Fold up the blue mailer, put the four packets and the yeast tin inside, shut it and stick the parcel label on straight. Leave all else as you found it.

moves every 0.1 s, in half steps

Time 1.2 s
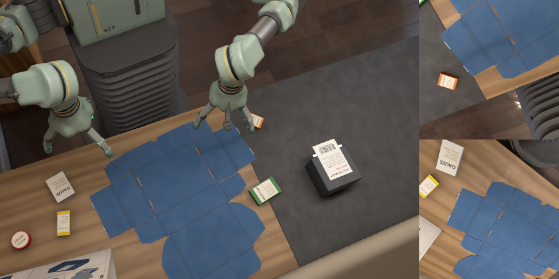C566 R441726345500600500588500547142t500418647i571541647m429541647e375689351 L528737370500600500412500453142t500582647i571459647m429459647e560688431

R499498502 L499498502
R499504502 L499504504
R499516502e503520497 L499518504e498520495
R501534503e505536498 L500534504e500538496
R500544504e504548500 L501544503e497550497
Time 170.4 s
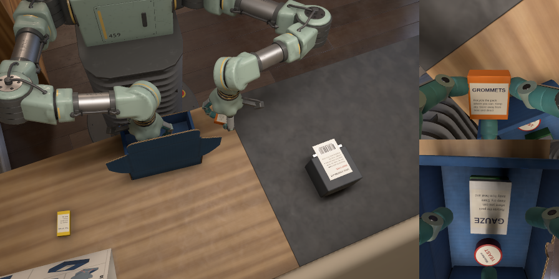C566 R475771363500600500518500598080t500452647i542524647m459524646e407704357 L527768381500600500535500406041t500529646i525486646m476486645e583714427

R371476470500444500500 L363494447500442500500
R361486467500440500500 L363496447500442500500
R359488467500438500500 L365500447498444502500
R359488465500438500500 L383522454498450502500
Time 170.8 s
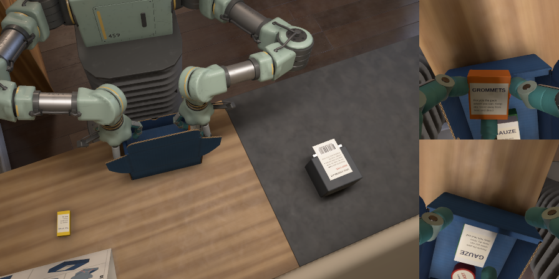C566 R454768357500600500487500599080t500452647i542524647m459524646e387701359 L507768373501600501561500420041t500529646i525486646m476486645e570715409

R361490463500436500500 L408552465498460502500
R365492453500434502500 L440580479500474500500
R374494440500432502500 L467594488
R387498420500430502500 L486588496500494500500
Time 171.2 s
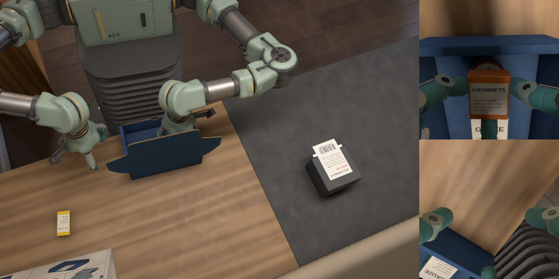C566 R434768350500600500455500590080t500452647i542524647m459524646e368700365 L498779369501600501571500430041t500529646i525486646m476486645e561722399

R405502402500428500500 L496568500
R425506386500428500500 L500546502
R443508374500430500500 L502526504
R457510370500434502500 L502514502
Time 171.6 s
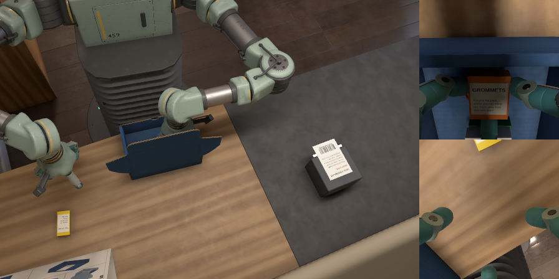C566 R423769333501600501427500568080t500452647i542524647m459524646e361702367 L497786369500600500572500430041t500529646i525486646m476486645e561728399

R469512371498438502500
R476510382498444502500
R480510395498452500500
R486508420498464500500
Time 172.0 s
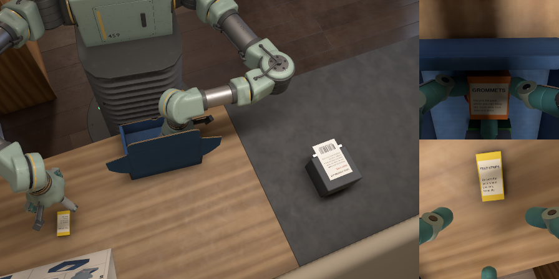C566 R419771315500600501411500545080t500452647i542524647m459524646e367703364 L497787369500600500572500430041t500529646i525486646m476486645e561729399

R492504451498476500500
R497500477 Li483512492m514510494
hold
hold
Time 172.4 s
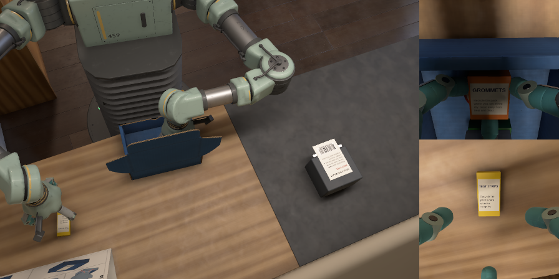C566 R418771310500600501407500538080t500452647i542524647m459524646e370705362 L497787369500600500572500430041t500529646i525486646m476487646e561728399

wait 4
R503496504 L503500504
hold
hold
hold
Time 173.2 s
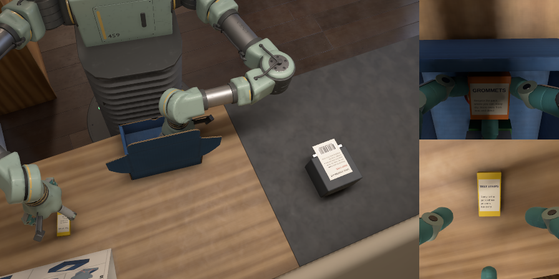C566 R418771310500600500407500538080t500452647i542524647m459524646e371704362 L498787369500600500572500430041t500529646i525486646m476487646e561729399

Lm515508494
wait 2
R500516504t500505500i496498500m504498501 Lt500493498i491506497m508504498
R500536504 L502498502t500501500i499500500m500501500
R497554506t500505500i496498500m504498500 L502496502t500502500i501499500m499500500
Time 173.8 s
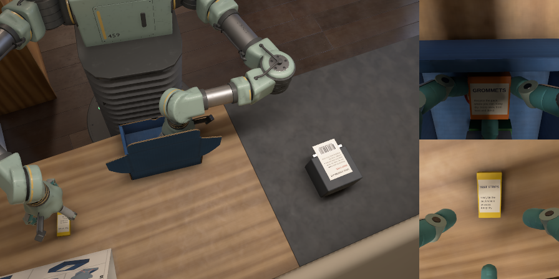C566 R418774311500600500407500538073t500456647i539522647m461522647e370705362 L498787369500600500572500430044t500531646i526485646m475487646e561729399

R498562504t500501500i498499500m501499500 L502488502t500502500i502499500m498499500
R497564506t500506499i493496499m507496499 L502468502t500503500i503499500m497498500
R500564504498498500500t500502500i498499500m502499500 L500440502t500508500i507496500m492495500
R499562506t500506499i493496499m507496499 L500410502i507496500m493495500
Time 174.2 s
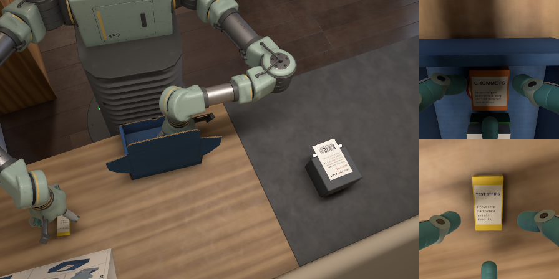C566 R418784311500600500407500538064t500460646i535520646m466520646e369711361 L498782369500600500572500430055t500537646i530482646m470484646e561727399

R500556504t500499500i501500500m499501500 L503390504
R500546504 L527392511500510500500
R500536504 L556404521500520500500m499499500
L587426531500532500500
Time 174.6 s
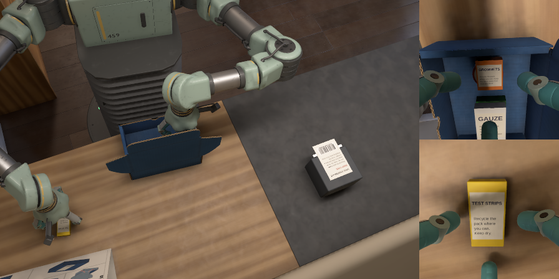C566 R418791311500600500407500537065t500459646i535520646m465520646e369715360 L502767370500600500568500427063t500540646i534480646m466481646e563716402

R502510504 L608442537500540500500
L620454541500546500500
L624460541500548500500
L620462541500546500500
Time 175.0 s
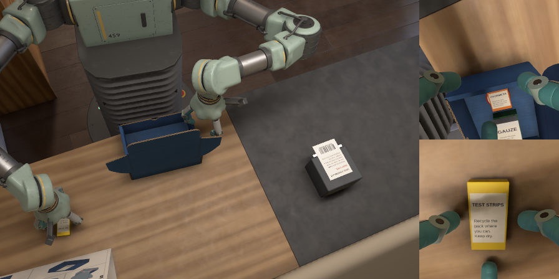C566 R418792311500600500407500537065t500459646i535520646m465521646e369716360 L517761375500600500552500415063t500540646i534480646m466481646e574710415

L614464540500544500500
L603468535500538500500
L587472531500534500500
L560480521
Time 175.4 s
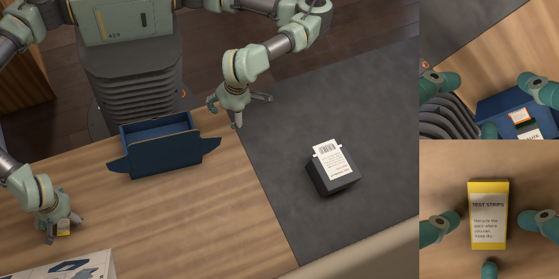C566 R418792311500600500407500537065t500459646i535520646m465521646e369716360 L535756381500600500532500405063t500540646i534480646m466481646e583707429

hold
L513494506500506498500
hold
L500498502
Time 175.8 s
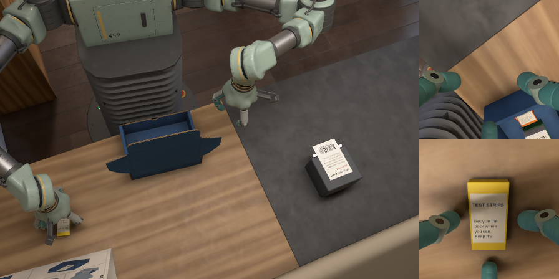C566 R418792311500600500407500537065t500459646i535520646m465521646e369716360 L538755381500600500528500404063t500540646i534480646m466481646e585707433

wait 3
L498496502
hold
hold
Rt500508500i493496500m507496500
Rt500511500i490495500m510494500
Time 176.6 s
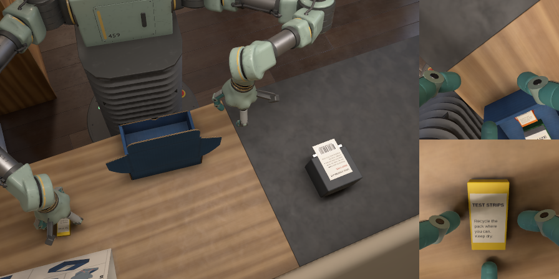C566 R418792311500600500407500537063t500461646i534519646m466520646e369716360 L537755381500600500528500404063t500540646i534480646m466481646e584707433

Rt500511500i490495500m510494500
Rt500505500i496498500m504498500
Rt500504499i495497498m505497498
Rt500502500i498499500m502499500
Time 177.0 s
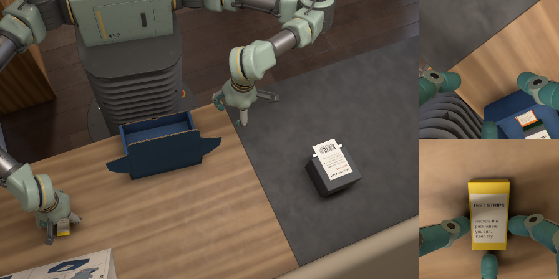C566 R418792311500600500407500537043t500471646i525515646m475515646e369716360 L537755381500600500528500404063t500540646i534480646m466481646e584707433

Rt500504501i497498501m503498501
Rt500498501i502501501
Rt500502499i496497499m503498499
Rt500508496i489493495m510494495
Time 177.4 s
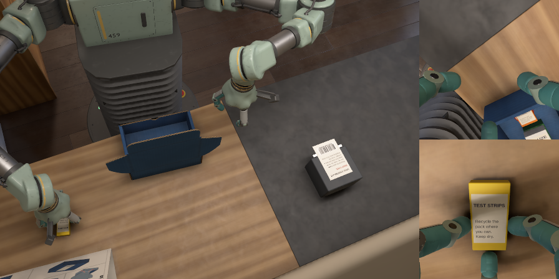C566 R418792311500600500407500537040t500471647i525515647m478513647e369716360 L537755381500600500528500404063t500540646i534480646m466481646e584707433

Rt500517494i480488491m518489491
Rt500516494
R500494502i484488492m513493494
R500486502t500510497i490490496m507496498
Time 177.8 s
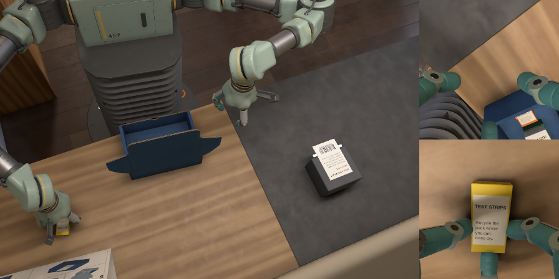C566 R418792311500600500407500537031t500474646i521514645m483510644e369716360 L537755381500600500528500404063t500540646i534480646m466481646e584707433

R500460502
R500424502m507496497
R500388502i490490495m506496497
R500364502t500508497i492491495m505497497
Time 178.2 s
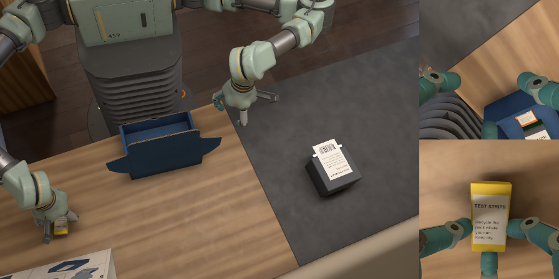C566 R418784311500600500407500537032t500474646i521514646m483510645e369712361 L537755381500600500528500404063t500540646i534480646m466481646e584707433

R500374502i493491496m503498498
R500412504t500507498i494492497
Rm503498499
Rt500508497i493491496m504498498
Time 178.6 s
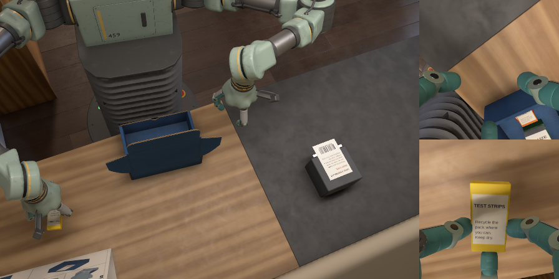C566 R418769311500600500407500537033t500473647i522514646m482510644e370704363 L537755382500600500528500404063t500540646i534480646m466481646e584707433

L498498502
Rm503498499
hold
hold
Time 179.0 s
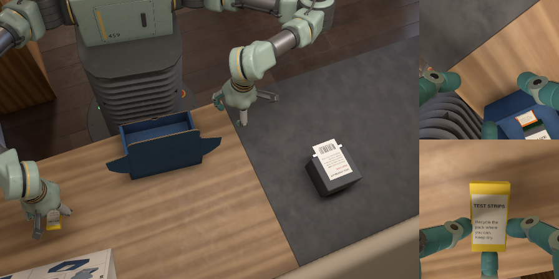C566 R418769311500600500407500537033t500473646i522514646m482511645e370703363 L537755381500600500528500404063t500540646i534480646m466481646e584707433

Rt500509497i492490496m504497498
R498498502
hold
Rm504496498
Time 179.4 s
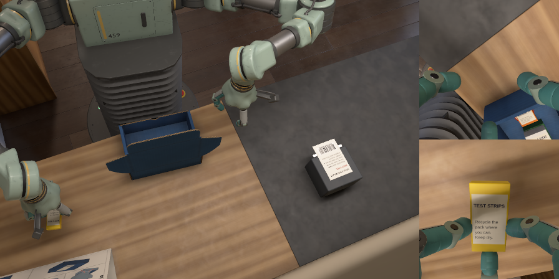C566 R418769311500600500407500537033t500473646i522513646m483510644e370703363 L537755382500600500528500404063t500540646i534480646m466481646e584707433

hold
Rt500510496
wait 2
B496502501
Ri491489495 B484507504
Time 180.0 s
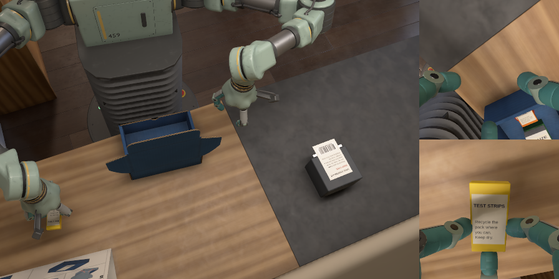C566 R418769311500600500407500537032t500474646i522513646m483510644e370703363 L537755382500600500528500404063t500540646i534480646m466481646e585707433

B469513507
Rt500511496m505497498 B458518510
B456519510
B462516509
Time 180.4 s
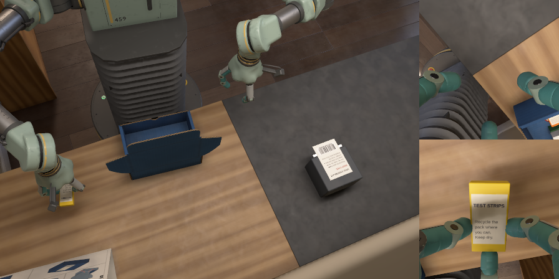C566 R425767329500600499406501535032t500474646i522513646m483510644e374703377 L542754403500600499530499405063t500540646i534480646m466481646e588707452

Rm504496498 B477510505
hold
hold
hold
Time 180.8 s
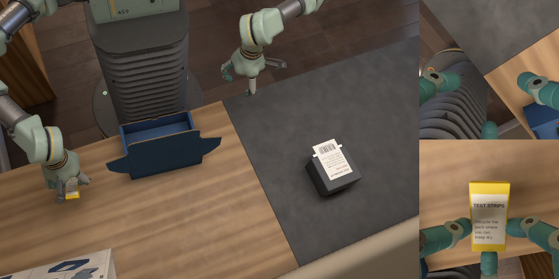C566 R426770331500600500406500534032t500474646i522513646m483510644e377704382 L543755405500600500531500405063t500540646i534480646m466481646e588707458

hold
hold
Ri491489495m503497498
hold
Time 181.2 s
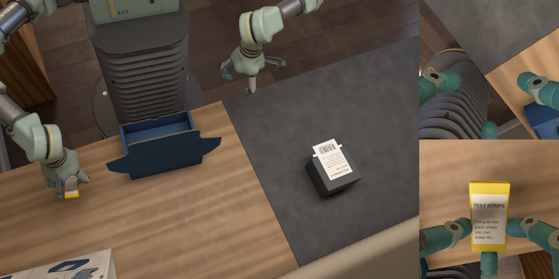C566 R426768332500600499406500534032t500474646i522513646m483510644e376703382 L543755407500600499531499405063t500540646i534480646m466481646e589707459

hold
hold
Rt500512496i490488495
hold
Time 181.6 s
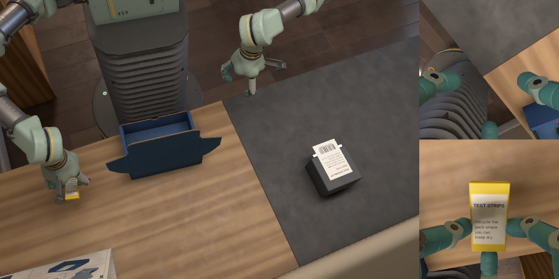C566 R426769331500600500406500534032t500474646i522513646m483510644e376703382 L543755406500600500531500405063t500540646i534480646m466481646e589707459

R497494504500500500500
hold
R500498502
R499496520500510500500t500510496m503497499
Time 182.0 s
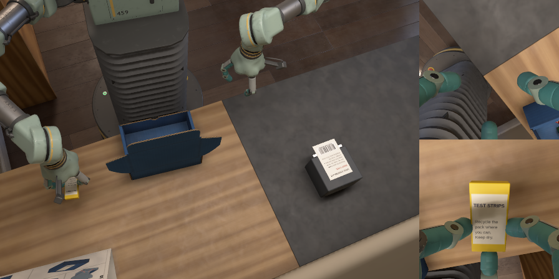C566 R426769332500600500406500534032t500474646i522513646m483510644e376703382 L543755406500600500531500405063t500540646i534480646m466481646e589707459

R499490546500524500500
R500480577498544500500
R507474600500560500500
R525476603500570500500
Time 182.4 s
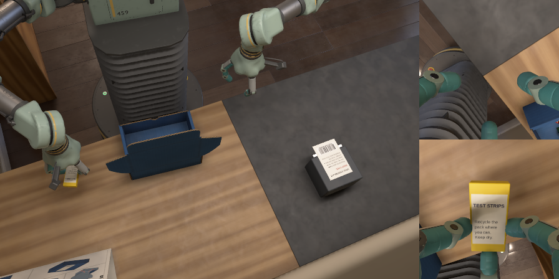C566 R427766342500600499415500553032t500473646i522513646m483510644e371702384 L543755406500600500531500405063t500540646i534480646m466481646e589707459

R548482594500576500500
R578490575500578500500t500512496i490487494m504496498
R605498557502578500500
R623502545502578500500
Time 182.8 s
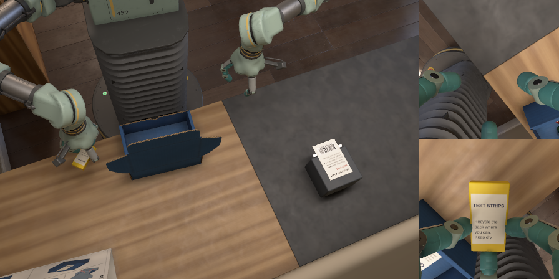C566 R438765353500600499442500581032t500473647i522513646m483510644e373701384 L543755406500600500531500405063t500540646i534480646m466481646e589707459

R629502540502578498500t500511496m503497499
R632504539500578498500i491488495
R632502539500578498500
R634504537500578500500i491489495m502498499
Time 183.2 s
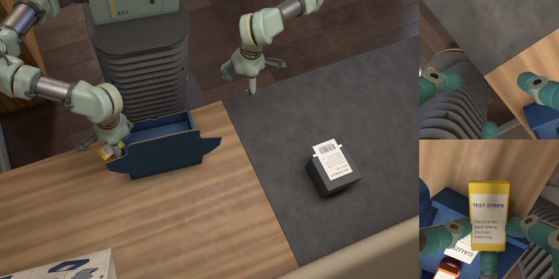C566 R457766358500600500478500598032t500473647i522513646m483510645e388701380 L543755406500600500531500405063t500540646i534480646m466481646e589707459

R634504537500578500500t501510496
R622520533500572500500i492490495m501498499
R605542530500562498500
R574564521498546498500
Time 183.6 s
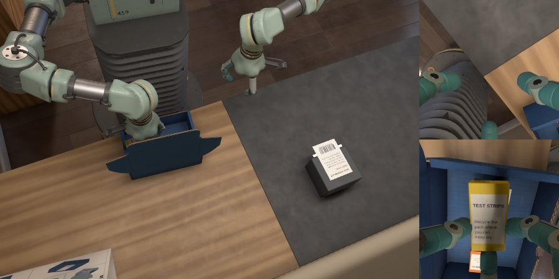C566 R476769363499600500514500599033t500473646i522513646m482510645e405704377 L544755406500600500531500405063t500540646i534480646m466481646e589707459

R542582515t501512495i490488494m503497498
R519578507t501514495i488488494m505496498
R503564505i488487493m506495497
R500542502500502500500t501515494i487486493
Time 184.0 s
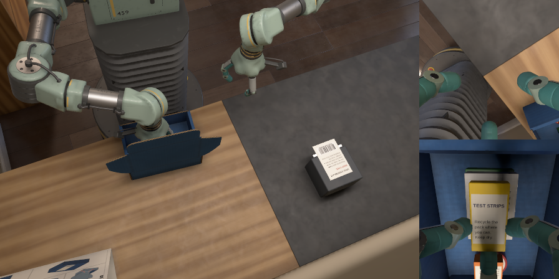C566 R480781364500600500523500597032t500474646i522513646m483509644e411712375 L543755406500600500531500405063t500540646i534480646m466481646e589707459

R498526502t501513495
Rt501513495i488487493m505496497
R498506502
Rt501512495i489487494m504496498
